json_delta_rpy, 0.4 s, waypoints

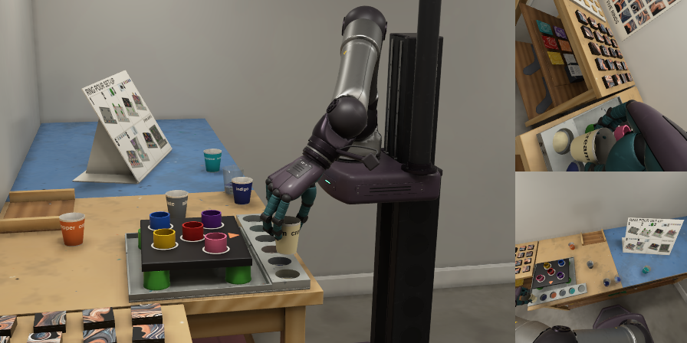R 378 553 945, 13 -23 -96, 87 50 0, 40, tips 15 17 124, 23 71 125, 6 72 125, -10 42 58, -22 41 53. Base. Camera 686 1822 1399, -19 -95 -25, -98 19 1

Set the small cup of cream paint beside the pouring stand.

{"arm": {"position": {"x": -3.5, "y": 17.8, "z": -11.0}, "rotation": {"roll": 0.4, "pitch": -0.1, "yaw": 0.1}, "grip": 0.26, "thumb": {"thumb_x": 0.8, "thumb_y": 7.0, "thumb_z": -0.7}, "index": {"index_x": -0.3, "index_y": -4.2, "index_z": -1.0}, "middle": {"middle_x": 0.0, "middle_y": -2.0, "middle_z": -0.5}, "ring": {"ring_x": 0.7, "ring_y": -0.5, "ring_z": 0.6}, "little": {"little_x": 0.6, "little_y": -0.5, "little_z": 0.2}}, "base": {"forward": -0.1, "left": -0.2, "turn_left": 0.0}}
